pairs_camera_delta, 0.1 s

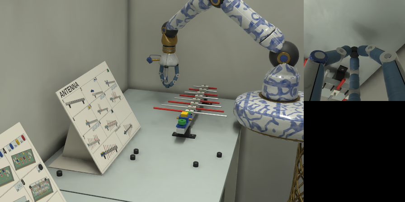R 73 -80 2137, -3 94 33, 28 -31 91, 13, tips 0 -15 147, 13 7 146, -12 7 147. Base. Camera 713, 2 -94 -33

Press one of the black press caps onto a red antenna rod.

position x=+57 y=-18 z=+4 rotation rx=-0.2 ry=+0.2 rz=-0.5 grip=-13 thumb thumb_x=+0 thumb_y=+10 thumb_z=-5 index index_x=-12 index_y=-7 index_z=-7 middle middle_x=+13 middle_y=-9 middle_z=-8 | base forward=+0 left=+0 turn_left=+0.0
